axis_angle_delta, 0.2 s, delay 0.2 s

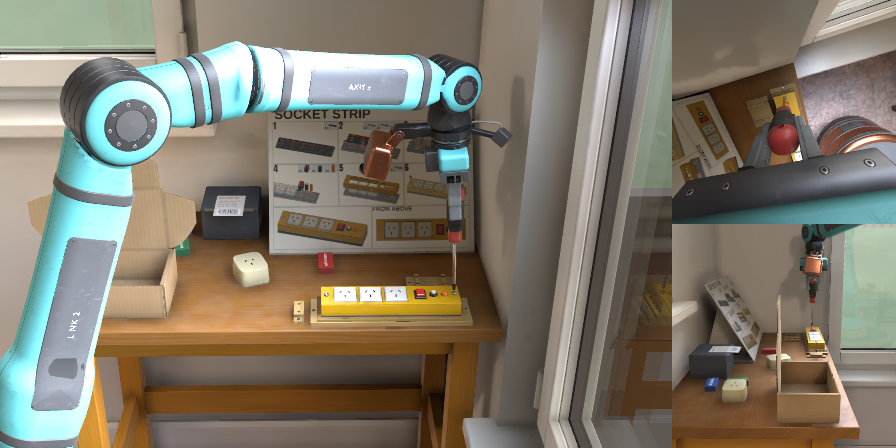R 780 -257 218, 6 -8 -99, -79 -62 0, 31. Base. Camera -410 -989 918, 68 57 -47, 64 -77 0

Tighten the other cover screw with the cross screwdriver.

position: 0.0 0.1 -0.9; rotation: 0.01 -0.06 -1.00 12.2; gripper: 2.2
base: 0.0 0.0 0.0
